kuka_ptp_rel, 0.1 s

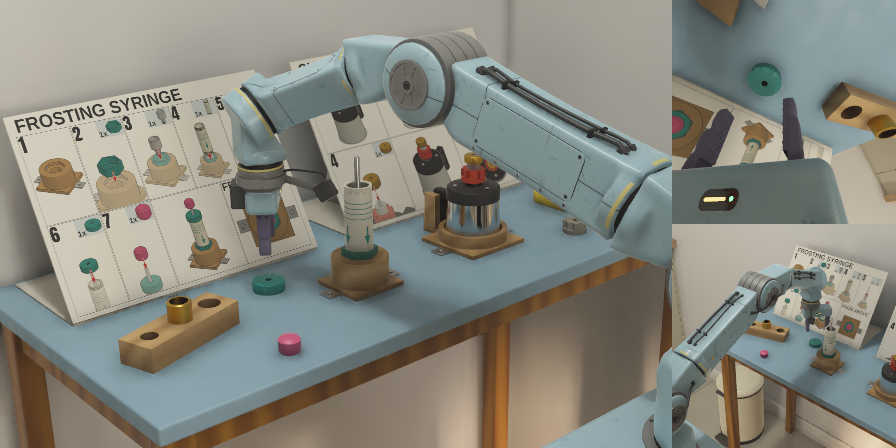R joints -4 65 3 47 -26 80 -66, 756 67 80, 0 0 -100, -77 64 0, 62. Torso joints 561. Base. Camera -460 888 644, 74 -58 -34, -62 -78 -3

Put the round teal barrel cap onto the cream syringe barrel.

PTP_REL {A1 0.05, A2 -0.02, A3 0.02, A4 0.16, A5 0.06, A6 -0.21, A7 0.04}
